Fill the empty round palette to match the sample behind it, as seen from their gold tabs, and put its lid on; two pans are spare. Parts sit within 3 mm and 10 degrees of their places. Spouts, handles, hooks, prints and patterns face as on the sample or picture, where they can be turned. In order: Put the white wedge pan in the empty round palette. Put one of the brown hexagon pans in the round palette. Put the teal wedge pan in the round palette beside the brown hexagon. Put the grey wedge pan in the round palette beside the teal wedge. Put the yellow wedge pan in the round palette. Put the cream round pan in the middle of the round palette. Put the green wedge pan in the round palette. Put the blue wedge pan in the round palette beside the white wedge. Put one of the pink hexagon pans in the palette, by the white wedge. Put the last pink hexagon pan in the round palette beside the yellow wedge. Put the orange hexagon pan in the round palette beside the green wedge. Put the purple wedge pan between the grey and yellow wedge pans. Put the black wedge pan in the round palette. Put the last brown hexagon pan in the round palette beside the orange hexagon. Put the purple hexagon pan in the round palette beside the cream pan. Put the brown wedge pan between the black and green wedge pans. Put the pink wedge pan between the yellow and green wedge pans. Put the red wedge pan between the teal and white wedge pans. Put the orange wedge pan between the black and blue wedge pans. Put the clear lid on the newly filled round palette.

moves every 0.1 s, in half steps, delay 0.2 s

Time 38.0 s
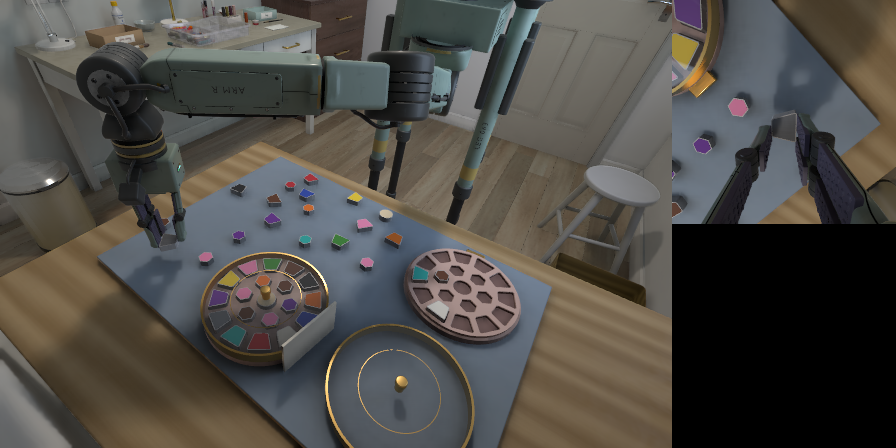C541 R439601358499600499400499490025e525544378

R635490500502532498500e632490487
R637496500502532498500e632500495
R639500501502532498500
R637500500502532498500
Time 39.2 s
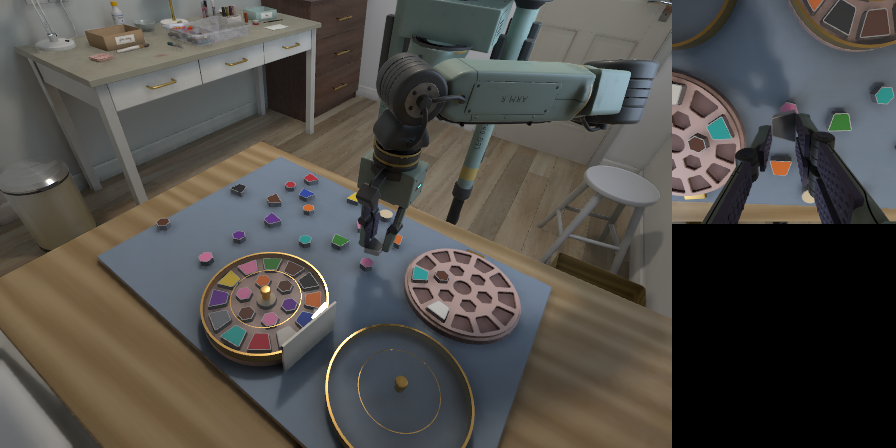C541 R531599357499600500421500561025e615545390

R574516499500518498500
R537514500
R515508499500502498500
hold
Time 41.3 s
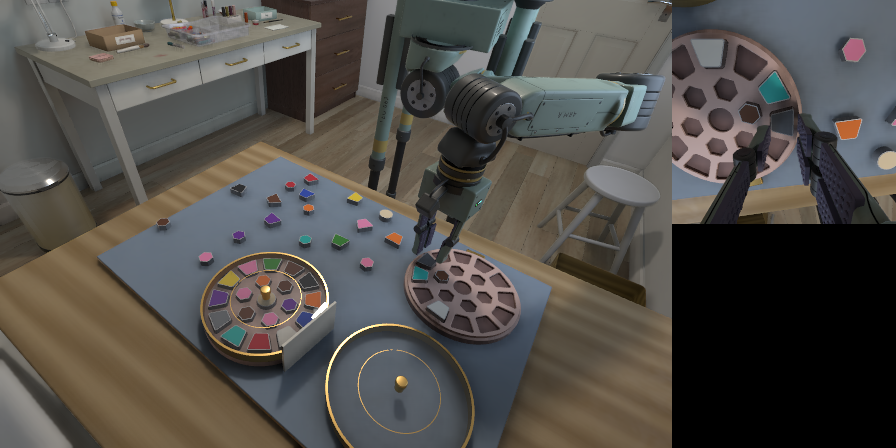C541 R547603358500600500430500571028e627552400

R441496586502494500500
R438500589500494500500
R438504591500494500500
R435508593502494500500
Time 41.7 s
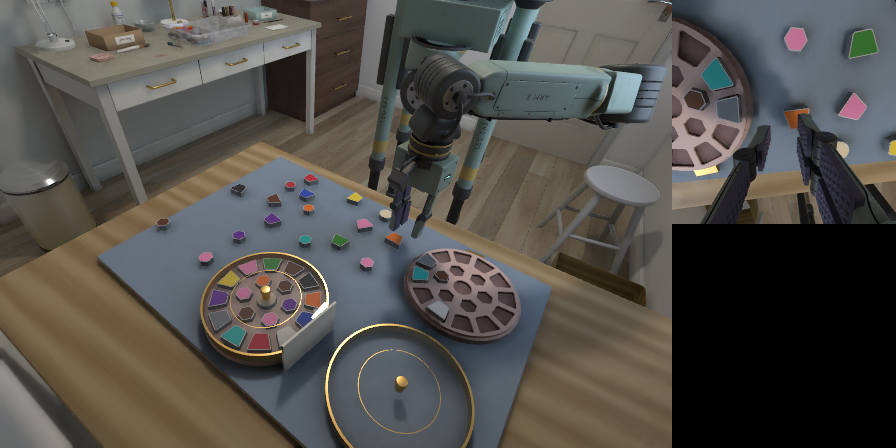C541 R536601375500600499427501569028e623546397

R436512591502494500500
R438514589502494500500
R449512575502494502500
R467508550502496502500e459500473
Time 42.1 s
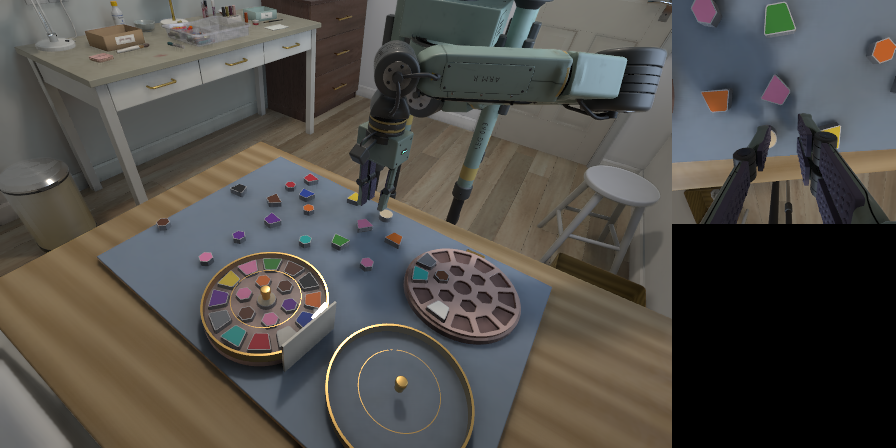C541 R522604395501600499424501565028e612540390

R482504527e478518477
R492502510e491518486
hold
hold
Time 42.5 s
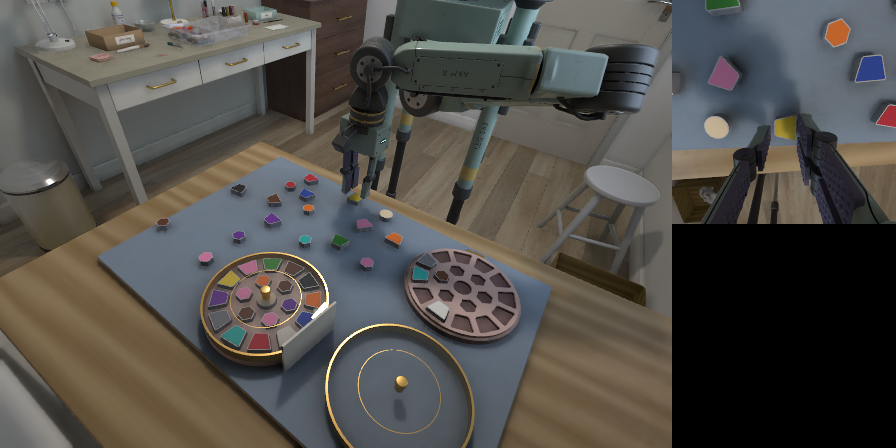C541 R517605402500600500423500564028e606540386

hold
R500510500500500500505
R500518500
R500520500
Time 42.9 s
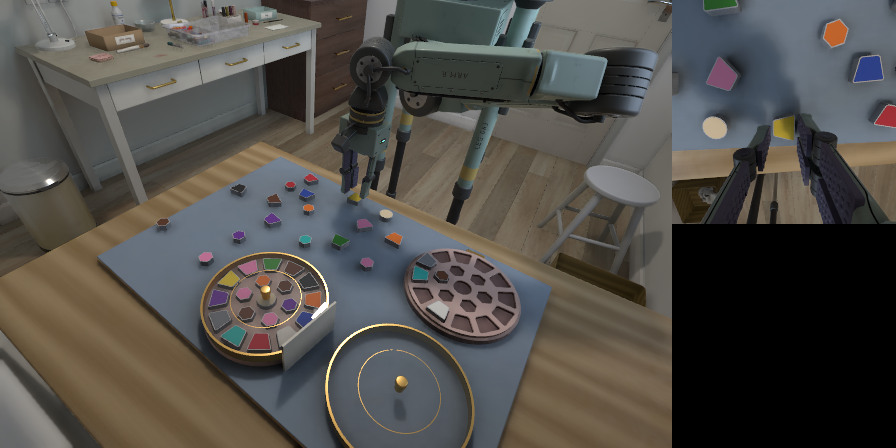C541 R517605402500600500423500564028e606541385

R500516500
R500510500
R500504500
hold
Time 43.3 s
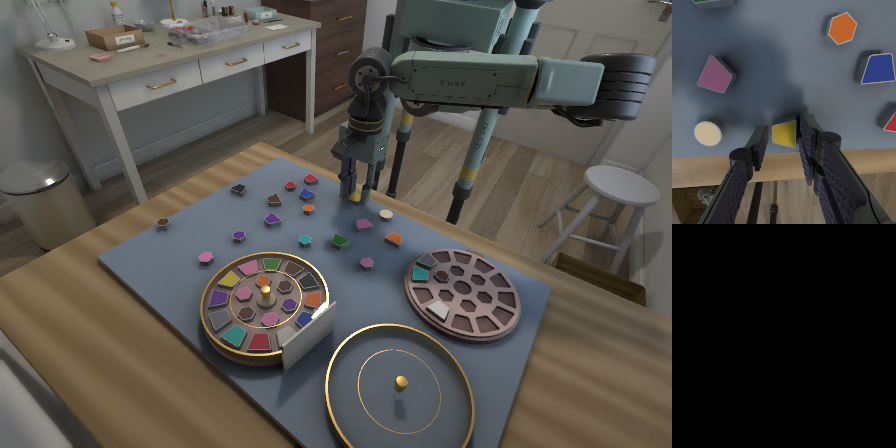C541 R517609402500600500423500564033e606542385

hold
R500500500500500500487
hold
hold
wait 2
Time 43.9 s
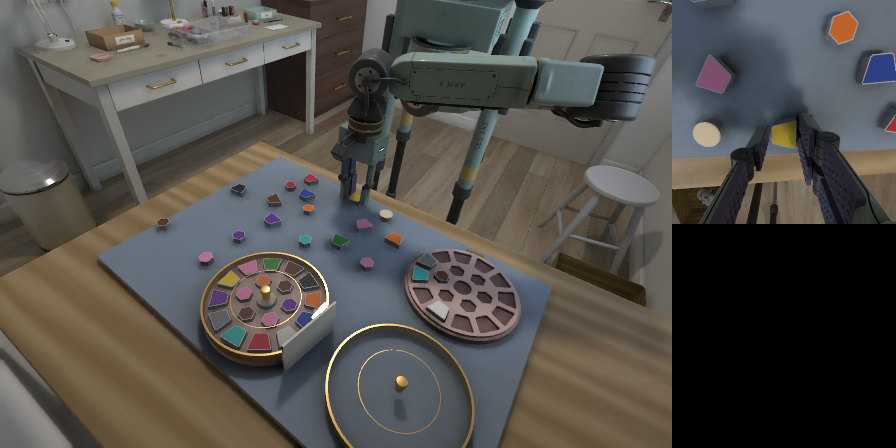C541 R517609402500600500423500564025e606542385

hold
R500500500500500500494
hold
R500490500
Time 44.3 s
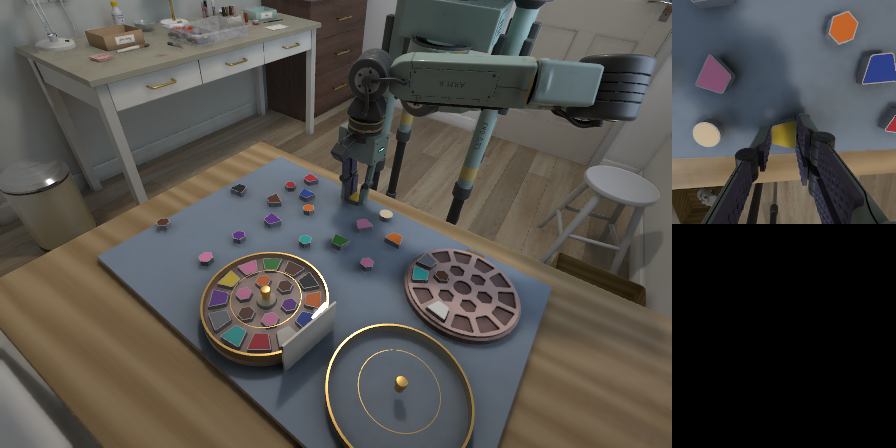C541 R517609402500600500423500564025e606542385

R500474500
R508468493500506500500
R518474483500512500500
R538482465500528500500
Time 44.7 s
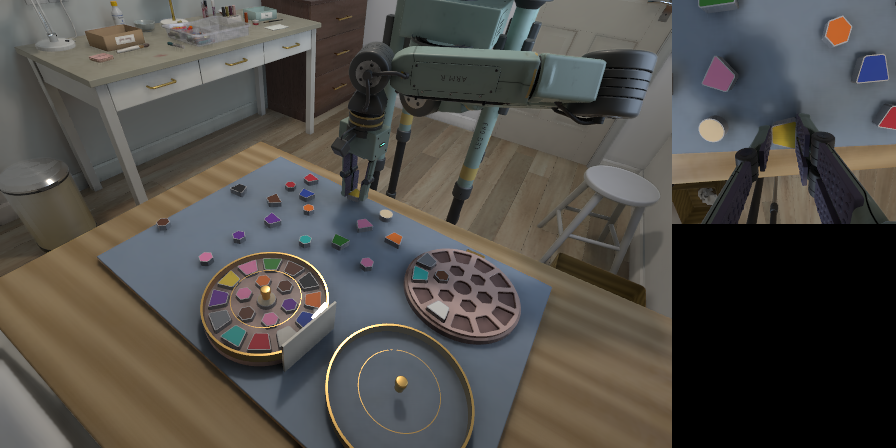C541 R518605402500600500424500565025e607541386

R566482438500548500500
R588484421500560498500
R596486416500564498500e574550557
R596490414498568498500e565516567
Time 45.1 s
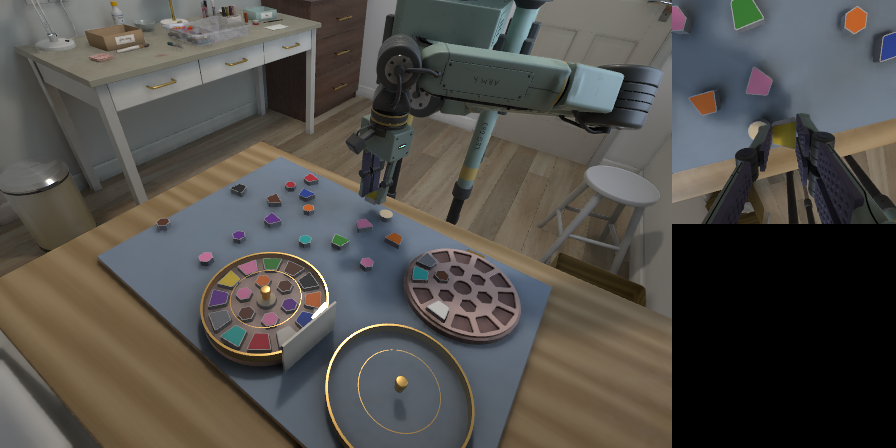C541 R528601392499600500444499583025e616547391

R598494413498570500500e551496568
R598500413498570500500e542488564
R591506417498564500500e529500545
R576510430497554497500e521516527
